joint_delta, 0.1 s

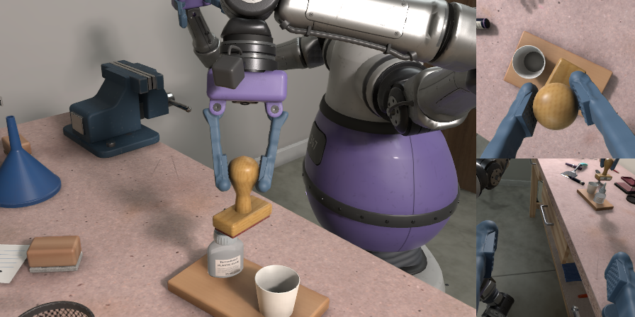R joints 69 21 -23 97 -60 88 -22, 412 -56 247, -31 91 -27, 95 30 -9, 100. L joints -8 119 22 88 -81 100 89, 418 583 174, 8 34 -94, 99 -11 4, 28. Torso joints 228. Camera 488 1107 447, -11 -90 -42, -99 12 0

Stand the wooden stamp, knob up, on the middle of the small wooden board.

R500501500500500500500500 L514469475534475486513473
